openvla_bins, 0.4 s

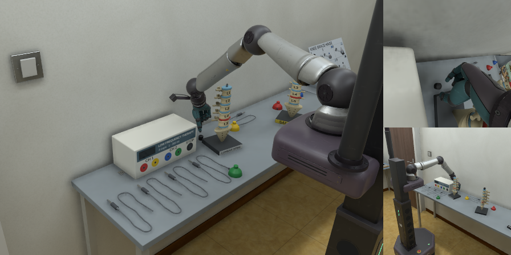R 39 -1 1642, 14 94 30, 8 -31 95, 19, tips 15 23 124, 15 70 125, 6 44 74, -10 40 66, -21 39 60. Base. Camera 817, 4 -89 -46

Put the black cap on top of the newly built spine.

130 142 138 128 128 128 49 128 128 128 128 128 128 128 128 128 128 128 128 128 128 128 128 128 128
